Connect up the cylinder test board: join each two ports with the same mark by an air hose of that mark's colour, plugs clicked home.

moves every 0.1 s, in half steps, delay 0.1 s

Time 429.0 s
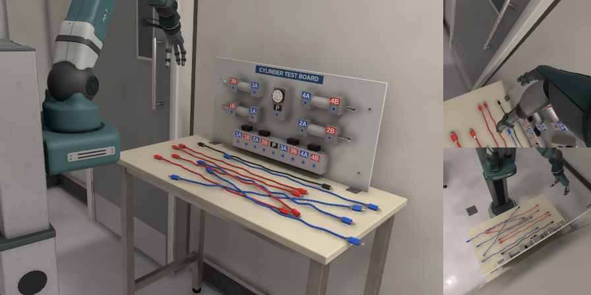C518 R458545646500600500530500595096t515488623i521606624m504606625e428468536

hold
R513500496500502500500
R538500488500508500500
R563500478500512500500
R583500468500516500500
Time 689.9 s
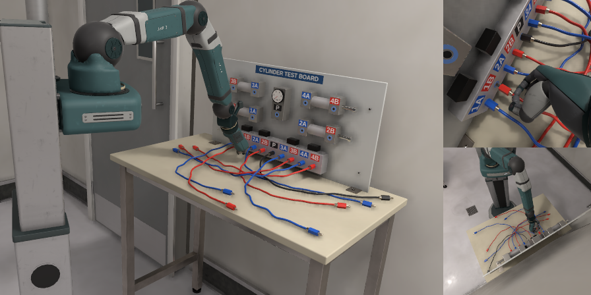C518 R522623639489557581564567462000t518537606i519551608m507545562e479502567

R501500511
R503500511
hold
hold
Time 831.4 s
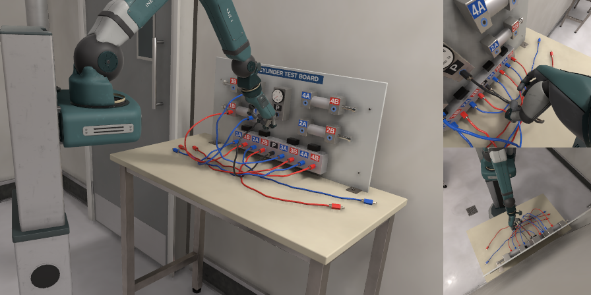C518 R537585591487575564579547461016t517525606i517569607m507544574e476464534

R470514416487470480500
R472514416484472481500
R478514416484474481500
R492514419482474481500
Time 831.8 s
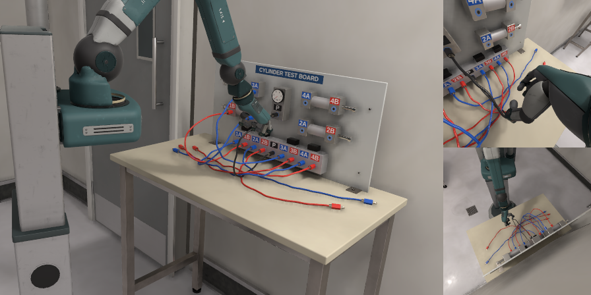C518 R531588573486584553592531475016t517525606i517569607m507544574e474460527

R511514422480474481500
R531512427478476480500
R550512432478478480500
R566512434476478481500
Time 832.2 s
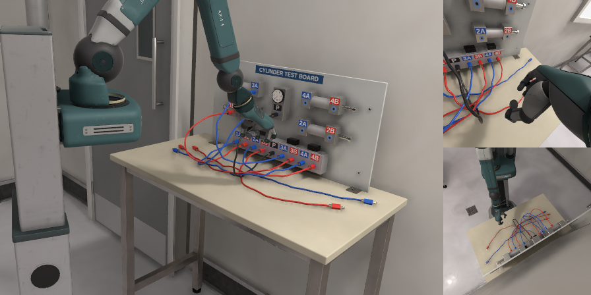C518 R534591556491592538598515489016t517525606i517569607m507544574e477459522

R574512438476478481500
R575510441476478481500
R573510440473478483500
R571512442473478483500
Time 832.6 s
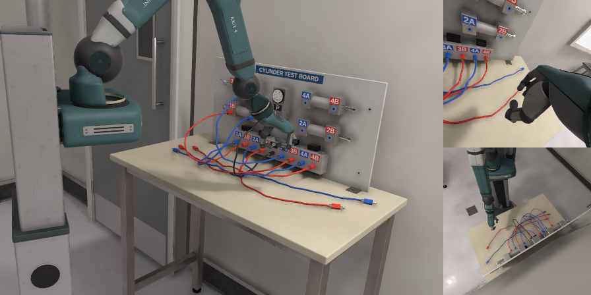C518 R550594544498598521600501504016t517525606i517569607m507544574e484463517

R570512452473476485500
R570514462475476485500
R569514474475476485500
R566516484475474485500
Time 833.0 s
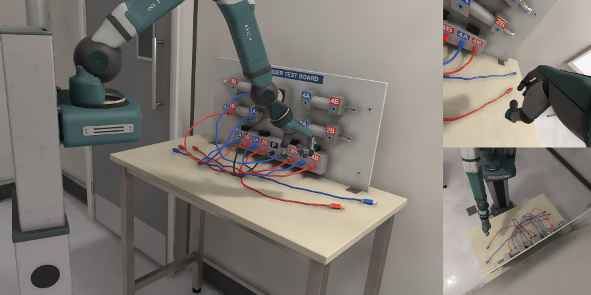C518 R564597534507600502597493521016t517525606i517569607m507544574e490469514

R567518494476474488500
R567518503476474488500
R566518509476474488500
R565520510476472488500
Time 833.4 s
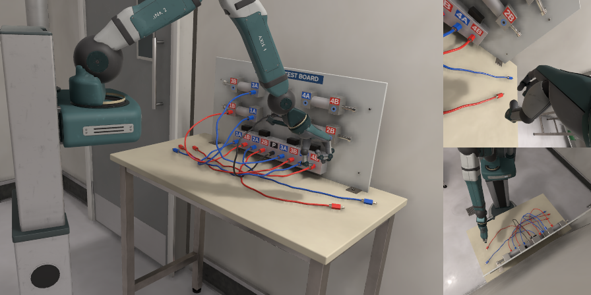C518 R577600533516598489592490539016t517525606i517569607m507544574e497477514

R565520512476474488500
R567520513477474486500
R565520512477474486500
R565522512474474487500
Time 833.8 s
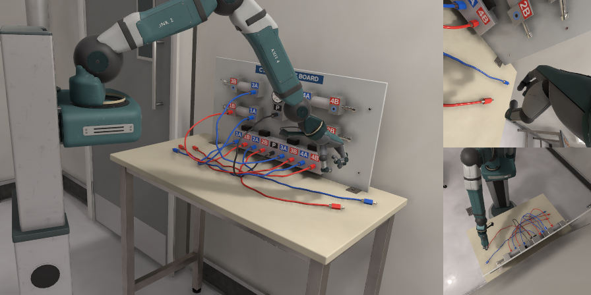C518 R594604535529592475580491560016t517525606i517569607m507544574e503486516

R565522512474474487500
R566522515474474487500
R566522515475476485500
R568526517477476486500
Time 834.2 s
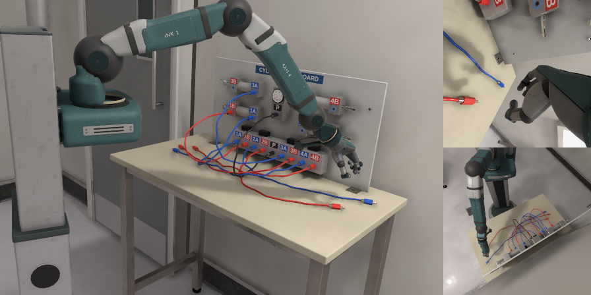C518 R608609537542584465566498575016t517525606i517569607m507544574e508499517

R569534522476478488500
R569542528480480489500
R557544529487486493500
R538540528493492496500
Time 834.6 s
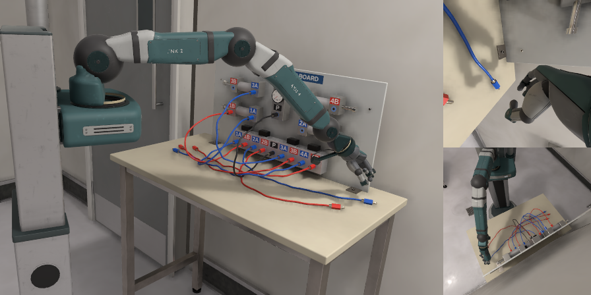C518 R623616542554574460554505584016t517525606i517569607m507544574e512517519

R518524519499496498500
hold
hold
hold
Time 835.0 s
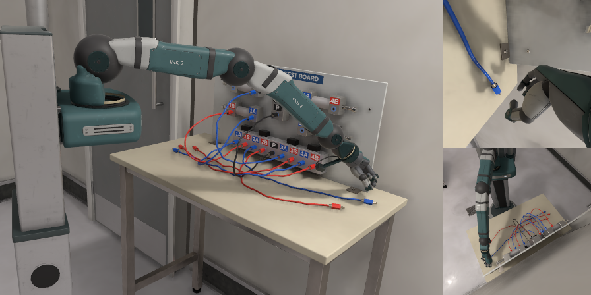C518 R627620545556573461552506585016t517525606i517569607m507544574e513530521

R497516503
R495532505
R493540504500498500500
R493538502
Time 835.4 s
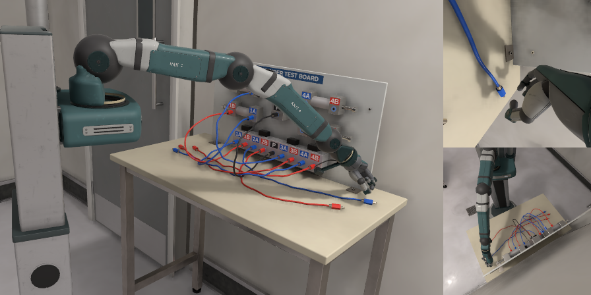C518 R626624545556573461552506585016t517525606i517569607m507544574e512533521

R495536503
R495536503
R498528501
R500518500
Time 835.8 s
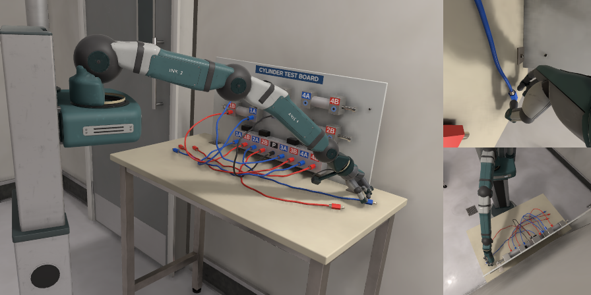C518 R625631546557573461551506586016t517525606i517569607m507544574e512540521

hold
R500502500
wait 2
Rt500504500i500496501
hold
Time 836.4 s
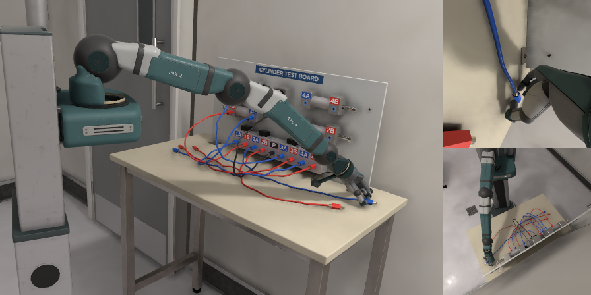C518 R625633546557573461551506586016t517525606i517568607m507544574e511544521

Rt500504500i500495500
Ri501495500
Rt500502500i501495500
Rt500498500i501495500
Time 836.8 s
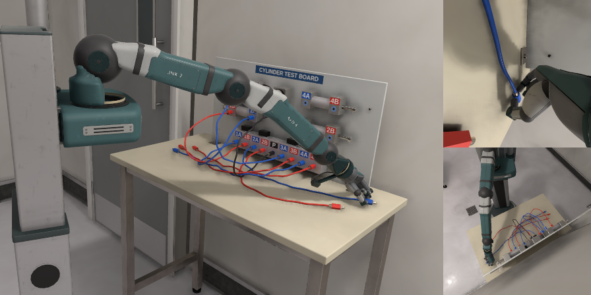C518 R625633546557573461551506586009t517530607i518563608m507544574e511543521

Rt500497500i501495500
Ri500495500
Rt500498500i500495500
Ri500495500
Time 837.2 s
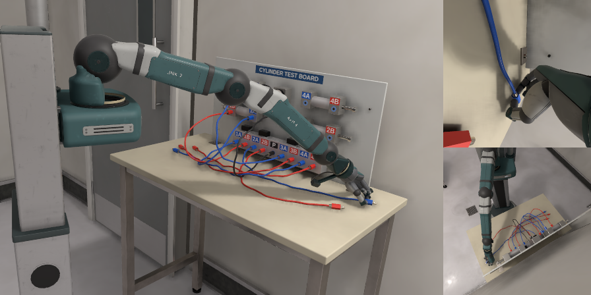C518 R625633546557573461551506586008t517527607i518558608m507544574e511543521

Rt501506498i501496498
Rt501516494i502489492m500499497
Rt502524488i504482485m500500497
Rt502523487i503480484m500500497
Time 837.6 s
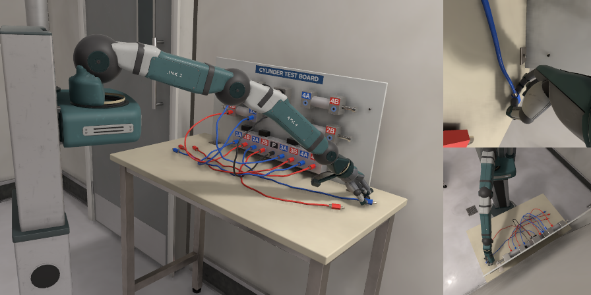C518 R625632546557572461551505586004t518531606i523555607m507544573e511543521

R497498497t503524486i500478484m500500497
R497468495498498500500t504522487i503477483m500500497
R484444483496498501500t503521487i504478483m500500497
R459436467491496502500t503516490i504480486m500500497
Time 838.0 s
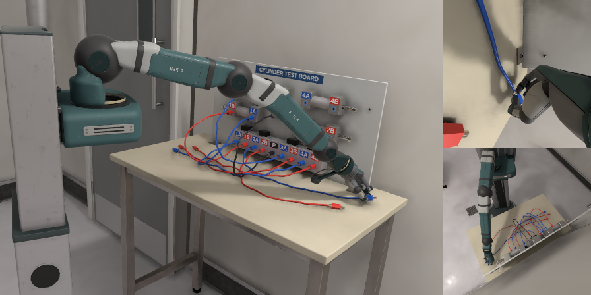C518 R624629546557572461551506586002t518533606i519557609m507544569e512538521

R438444453486494505500t501513492i503482488m500500497
R422458441482492506500t501516490i504480486m500500497
R413470435482492508500t501518489i505479484m500500497
R410478434482492508500t501520487i505477482
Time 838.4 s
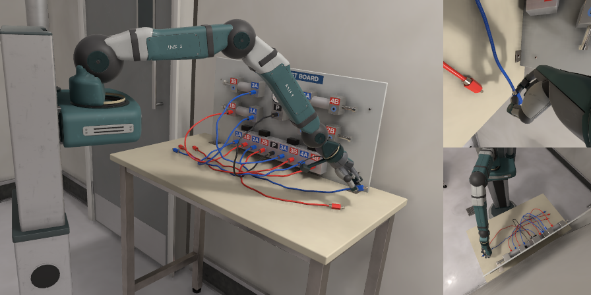C518 R610619536557569456546516587002t519533606i519557609m507544565e512512519

R406480439480490507500t502521486i506476481m500501498
R402482446479488509500t501521486
R398482455481486510500
R395482467481484510500
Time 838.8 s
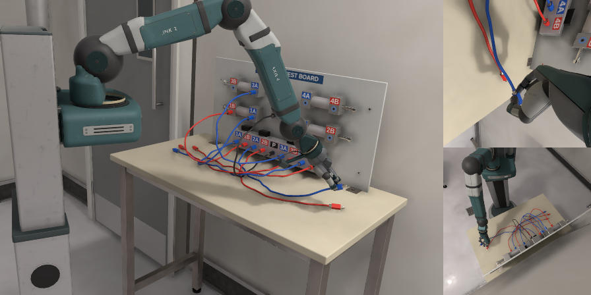C518 R590614524558566452538531587002t520534606i518557609m507545563e507495515

R392482479482482508500
R389482488482478508500
R390480501482476508500
R397478515481472510500
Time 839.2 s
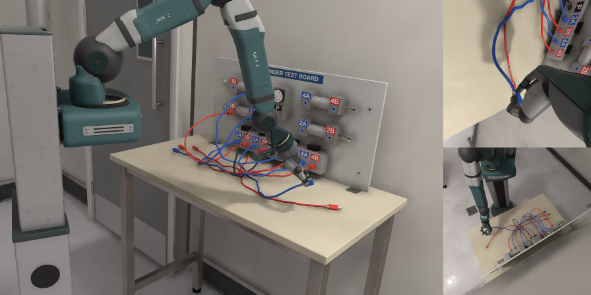C518 R568610521562562452524544587002t520534606i518557609m507545563e501482514

R408476530481468510500
R425476543483466508500
R443474556484466506500
R461474564486466507500
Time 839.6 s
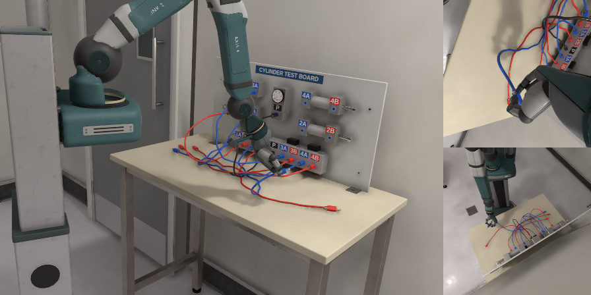C518 R550605528569560459501555583002t520534606i518557609m507545563e492472518

R475472574486464507500
R487472583486464505500t499518488i505477482
R496472588487464503500t500521487i506476480
R503474592487464503500
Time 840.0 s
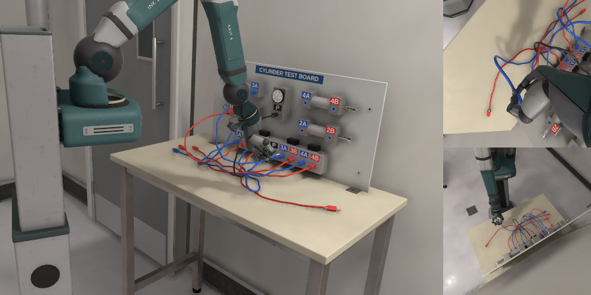C518 R545599544576559472478563574002t520534606i519557609m507545563e485467524

R513474596486464505500
R520476600486464505500
R532484601487466503500
R545490598487468503500
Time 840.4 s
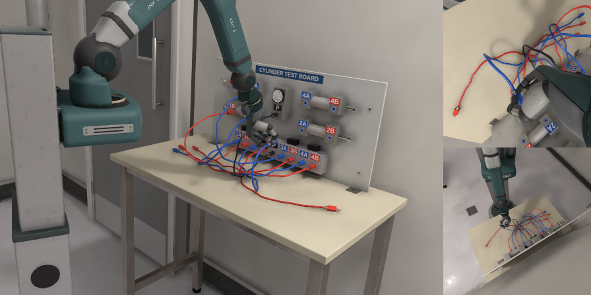C518 R549594564580559486459569559002t519534606i518557609m507545563e481466531

R554496594487470503500
R561498592487474503500
R565500587491480502500
R563500578494484500500
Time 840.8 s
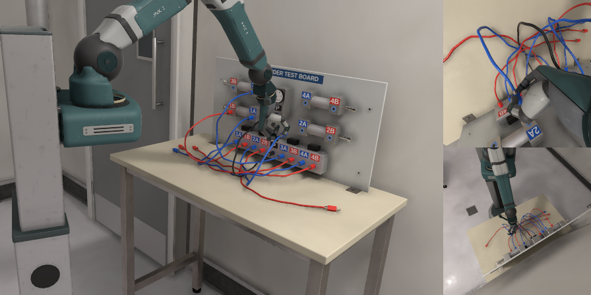C518 R561593584580560497447573543002t519534606i518557609m507545563e485475539

R556500566496488499500
R543500550
R529498532
R513498514500500500500
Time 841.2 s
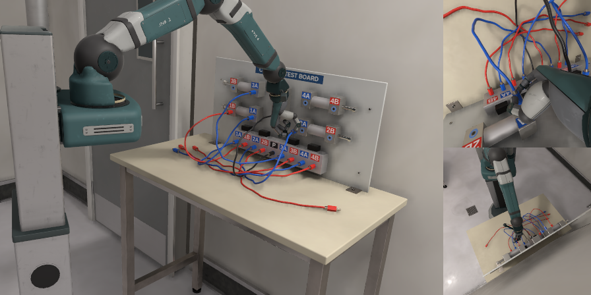C518 R571593596580560501444574537002t519534606i518557609m507545563e490487545

Rt499519488i506476481
Rt498515491i505479484m500501499
Rt498511494i504482488m500501498
Rt497507496i503485490
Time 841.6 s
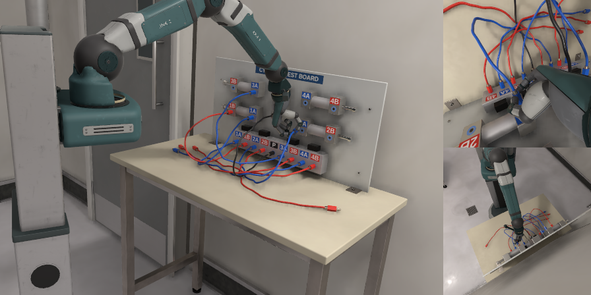C518 R572593598580560501444574537002t518534606i518557609m507545562e490489546

hold
Rm500499501
hold
hold
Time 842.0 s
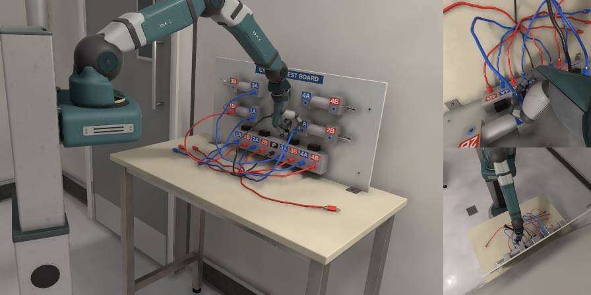C518 R572593598580560501444574537003t516533607i519557609m507545561e490488546

hold
hold
hold
Rt501508496
hold
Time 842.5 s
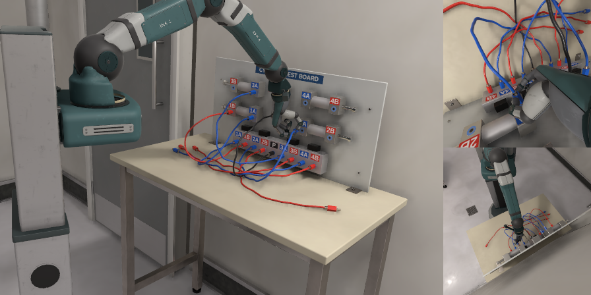C518 R572593598580560501444574537003t516533607i519557609m507545562e490488546

hold
R502502500501510504500
R504502499504520507500
R506504500504524509500
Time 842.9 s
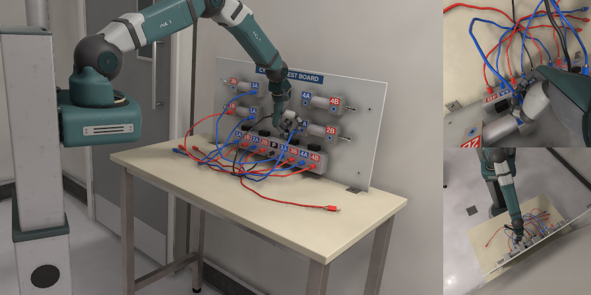C518 R572593598579561499444573539003t516533607i519557609m507545562e490489546

R506502500504522509500
R504502501503514505500
R500500500
R500498500500502500500
